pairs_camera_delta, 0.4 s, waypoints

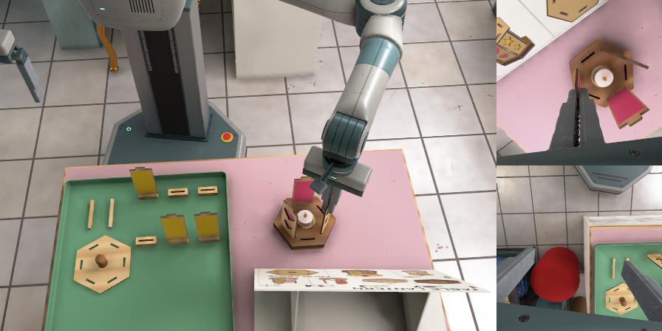R -522 -158 1199, 1 55 83, 99 9 -7, 128. L 180 89 1234, 1 55 83, -90 -36 25, 3. Base. Camera 2055, -1 -55 -83

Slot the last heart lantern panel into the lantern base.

R: position x=+0 y=+0 z=+0 rotation rx=+0.0 ry=+0.0 rz=+0.0 | L: position x=+0 y=+3 z=+5 grip=-3 | base forward=+0 left=+0 turn_left=+0.0
